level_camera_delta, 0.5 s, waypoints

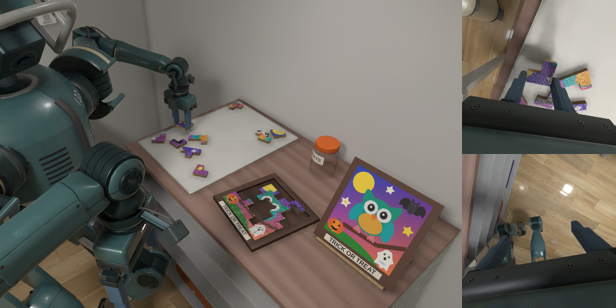R -145 506 349, 0 100 0, -20 0 -98, 110. L -169 710 1096, 0 100 1, 81 0 -59, 44. Base. Camera 756, 0 61 79, 100 -1 0

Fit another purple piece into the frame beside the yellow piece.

R500500500 L572490416499566500497 B500500500
